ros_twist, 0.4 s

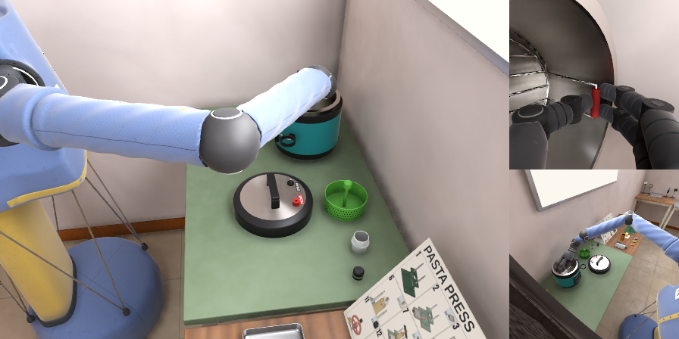R 920 -23 192, 15 84 -52, 9 51 85, 4, tips 0 -12 174, 15 14 178, -15 15 178. Base. Camera 393 -1173 916, 21 72 -66, 95 -31 -3

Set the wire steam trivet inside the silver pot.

twist: {linear: {x: -0.002, y: -0.008, z: 0.005}, angular: {x: 0.00, y: 0.00, z: 0.00}}
gripper: {position: 0.005}
thumb: {thumb_x: 0.000, thumb_y: -0.072, thumb_z: 0.038}
index: {index_x: 0.000, index_y: 0.072, index_z: 0.035}
middle: {middle_x: 0.000, middle_y: 0.071, middle_z: 0.034}
cmd_vel: {linear: {x: 0.000, y: 0.000}, angular: {z: 0.000}}
